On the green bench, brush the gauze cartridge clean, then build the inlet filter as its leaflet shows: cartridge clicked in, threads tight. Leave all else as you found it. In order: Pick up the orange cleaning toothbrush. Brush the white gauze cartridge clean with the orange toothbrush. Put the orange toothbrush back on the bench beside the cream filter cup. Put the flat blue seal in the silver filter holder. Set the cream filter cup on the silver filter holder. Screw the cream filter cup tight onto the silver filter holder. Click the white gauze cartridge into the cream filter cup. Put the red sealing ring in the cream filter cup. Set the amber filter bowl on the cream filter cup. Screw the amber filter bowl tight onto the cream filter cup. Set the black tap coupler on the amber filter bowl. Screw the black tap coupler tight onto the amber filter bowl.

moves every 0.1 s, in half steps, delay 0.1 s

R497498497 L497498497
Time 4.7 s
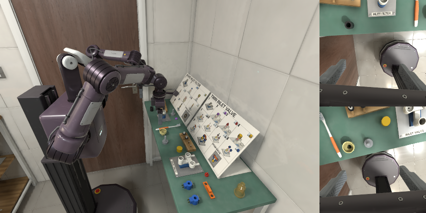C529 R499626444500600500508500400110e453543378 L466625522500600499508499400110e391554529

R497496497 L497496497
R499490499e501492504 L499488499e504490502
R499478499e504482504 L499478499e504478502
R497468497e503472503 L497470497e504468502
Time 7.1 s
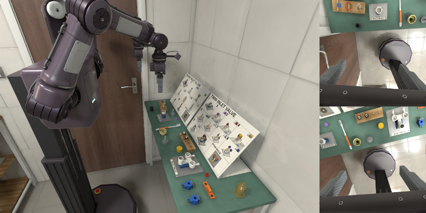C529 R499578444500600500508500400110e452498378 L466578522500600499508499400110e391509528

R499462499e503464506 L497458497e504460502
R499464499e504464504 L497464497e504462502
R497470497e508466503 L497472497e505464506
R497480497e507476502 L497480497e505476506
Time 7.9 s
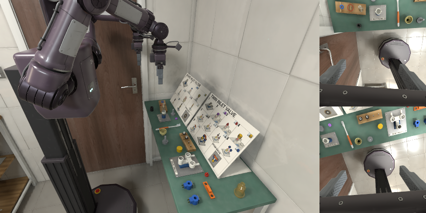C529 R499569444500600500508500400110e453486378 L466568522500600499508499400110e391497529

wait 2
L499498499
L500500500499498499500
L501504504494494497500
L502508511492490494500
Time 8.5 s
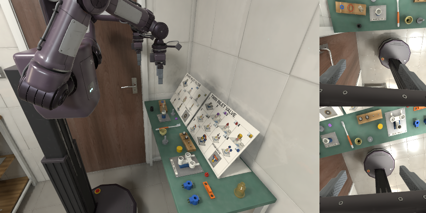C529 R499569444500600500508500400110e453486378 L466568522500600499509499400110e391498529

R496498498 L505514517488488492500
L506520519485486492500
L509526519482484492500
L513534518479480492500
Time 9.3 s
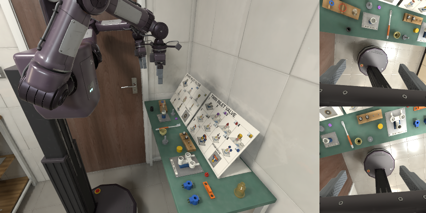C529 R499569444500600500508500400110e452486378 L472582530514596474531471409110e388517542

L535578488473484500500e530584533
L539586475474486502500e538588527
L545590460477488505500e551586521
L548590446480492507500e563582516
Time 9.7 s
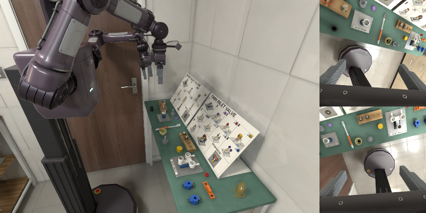C529 R499569445500600500508500400110e453486378 L480599528518588456542453422110e393535548

L550590433484496509500e573578509
L551590425488500511500e583572503
L548584419492502512500e588556493
L548574416499506511500e594542485
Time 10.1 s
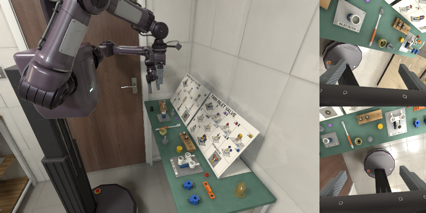C529 R499569444500600500508500400110e452485378 L492621514512583445548447431110e409552550

L541572417505510512500e597534477
L538566423511510512500e599522470
L536558432517510509500e595510465
L535548447521512505500e591498461
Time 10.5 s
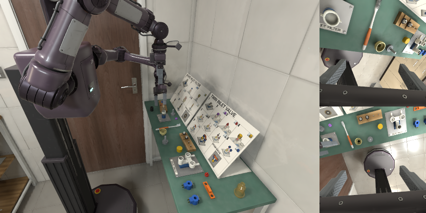C529 R499569444500600500508500400110e452485378 L502637496501585447548453426110e430560545

L533540459525512504500e587490456
L535532471528512501500e583482452
L535526482528510499500e570478453
L536516495529510496500e563476454
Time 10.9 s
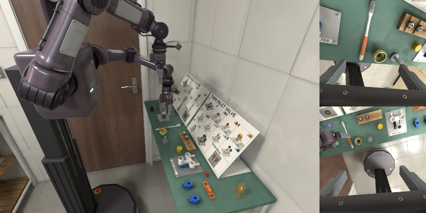C529 R499569444500600500508500400110e452486378 L510647487493593464542470415110e448558536

L535508503527508494500e555472456
L535502509527506494500e549472456
L533496513526506493500e542474460
L529492514522506494500e533480465
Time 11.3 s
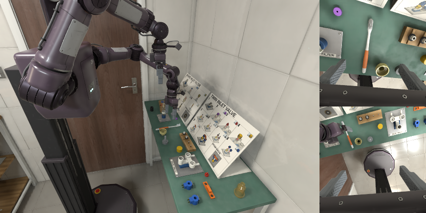C529 R499569444500600500508500400110e452485378 L518650488495599484536487408110e460551526

L524492511516504494500e524482473
L517494509513502494500e515486478
L511492506510502496500e515488484
L504494502
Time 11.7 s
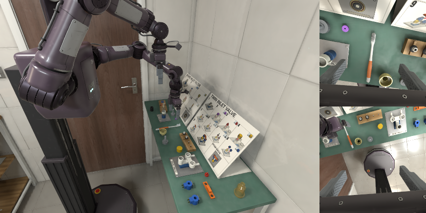C529 R499569444500600500508500400110e452486378 L525649491499600498533498405110e464547521

hold
hold
hold
hold
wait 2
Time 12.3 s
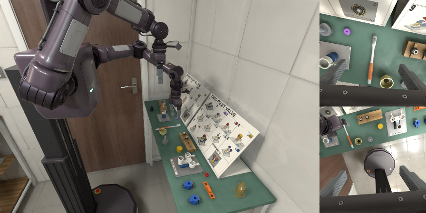C529 R499569444500600500508500400110e452485378 L525648491500600500532500405110e465546520

L494496497
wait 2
L497498497
hold
L497502497501500499460
L497514497501500499460
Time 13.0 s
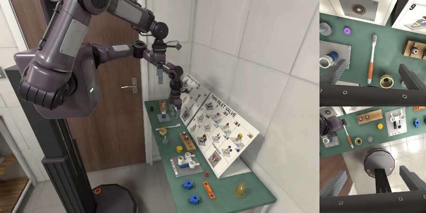C529 R499569444500600500508500400110e452485378 L525648491500600500532500405110e465546520

L497522497500500497460
L497514497499500499460
L497502497500500500460
L497498497500500500460
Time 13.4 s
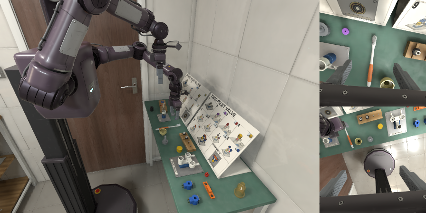C529 R499569444500600500508500400110e452485378 L525652491501600500532500405079e465548520

L499498499500500500463
hold
hold
hold
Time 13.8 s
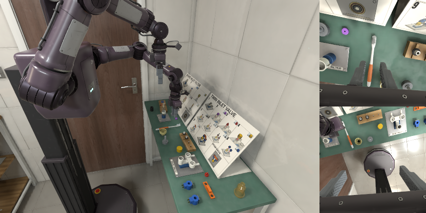C529 R499569444500600500508500400110e452485378 L525652491500600500532500405028e465548520

L497506497
L497516497
L496530498501502499500
L496542498501504499500
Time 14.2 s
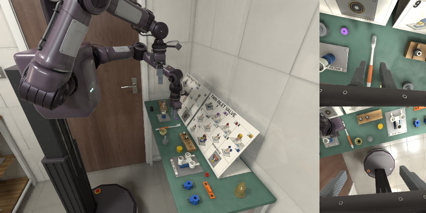C529 R499569444500600500508500400110e452485378 L525654491500600500532500405028e465549519

L497552497
L497554497500502500500
L497554497500502500500
L497548497500502500500e513528475
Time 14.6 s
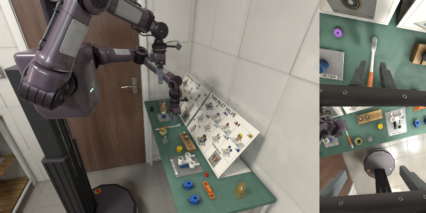C529 R499569444500600500508500400110e452485378 L525665491500600500530500405028e467555517

L497536500e514520477
L497524497
L496516498
L499508499
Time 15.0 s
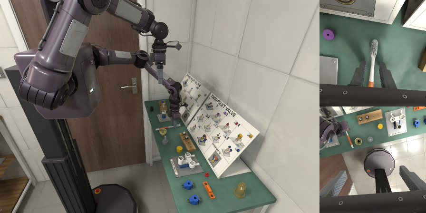C529 R499569444500600500508500400110e452486378 L525674491500600500529500404028e468560513

hold
hold
L496498498501500499472
hold
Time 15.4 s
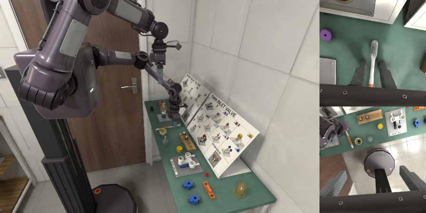C529 R499569444500600500508500400110e452486378 L525676491500600500529500404028e469561513

hold
hold
hold
hold
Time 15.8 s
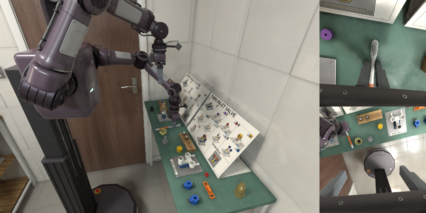C529 R499569444500600500508500400110e452486378 L525676491501600500529500404008e468561513

hold
hold
L497480497
L497460497
L499432499500502500500
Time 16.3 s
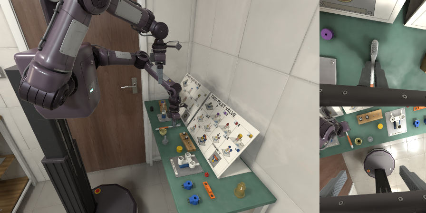C529 R499569444500600500508500400110e452486378 L525674491501600500529500404008e468560514

L497416497499508501500
L496428493493532501500
R497500497500502500460 L493456490487558498500e492468515
R503506497503510500460 L492470485485568495500e492468512
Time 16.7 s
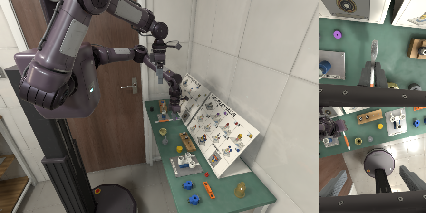C529 R499569444500600500508500400110e452486378 L525659490501600498518498402008e466551519

R507514499506522500460 L494470481485570492500
R514526501510540502460 L491472478485570489500
R521540502515558505460 L487476474484570488500
R524546503517568507460 L487476474485570487500e485496519
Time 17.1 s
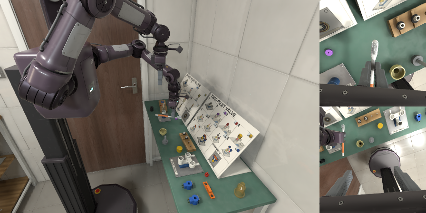C529 R501572445499600504490504401079e457488375 L523653487502599485465487407008e463545523

R525546501517572509462 L487478474487570485500
R525546504518572511500 L486478472485568481500
R524548505518570514500 L484478471486568478500
R524546505518570516500 L483482472487568477500e487500515
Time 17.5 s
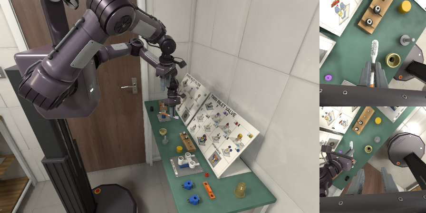C529 R508583446498598518440513421032e470499367 L521648481503596473421485441008e459543527

R525546504517570519500 L484482471486566475500e488504511
R525546504517570522500 L484482471486566472500
R525546504516568523500 L483482469487566471500
R527546503516568526500 L483482469487564468500e487506512
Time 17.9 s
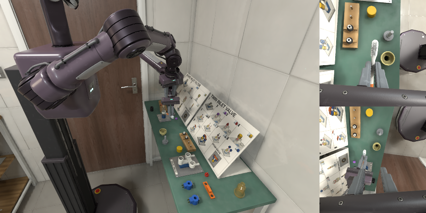C529 R514594448497595532406508466032e479512359 L518644475504592461401499489008e455542531

R525546504516566529500 L483482469486562467500e485512513
R525546504515566532500 L482484471488562465500e490502509
R527546506515564532500 L484482471488560463500e490502509
R527546503515564535500 L486482470486560461500e490512509
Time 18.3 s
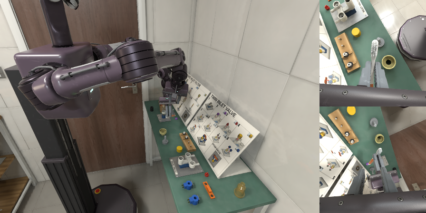C529 R520604449496590544402487517032e485527353 L514641469504586450410525535008e451543534

R524544505515562538500 L483484469487560458500e491508505
R524544505515560540500 L484484471488556457500
R524546505513560542500 L484482471488554454500
R522546507515558543500 L483482472488552454500e488512508
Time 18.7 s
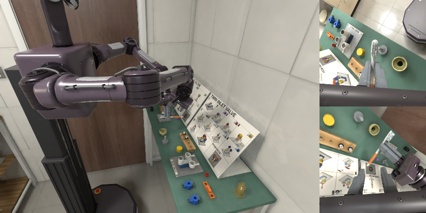C529 R526615451495582556428458556032e487542349 L511637462505579439446554565008e448543537

R521546511515556546500 L484484474489546458500e491514508
R518546516513554547500 L490488480493534468500
R511544525512548543500 L494492487495522480500
R504538529507528526500 L496494493
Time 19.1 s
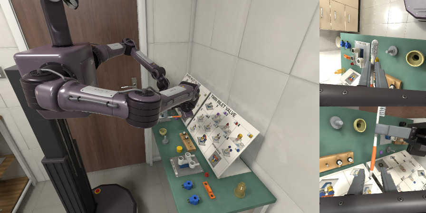C529 R531626454494574567477433571032e487558350 L508635457506572431489569571008e445545539

R496532531 L496498498499502499500
R493520522501502499500
R494512511501500499468
R497504503
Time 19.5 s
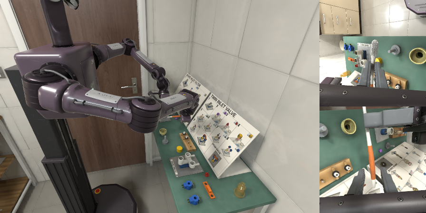C529 R532633460494571570494429571032e486564355 L508634457505571429495571570008e445545539

hold
hold
hold
hold
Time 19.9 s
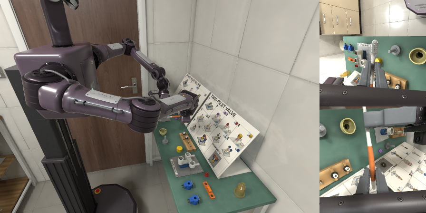C529 R532634461494570571494429570010e486565356 L508634457505571430495571571008e445545539

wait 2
L497498497
R496498496
R495496494
R495496494
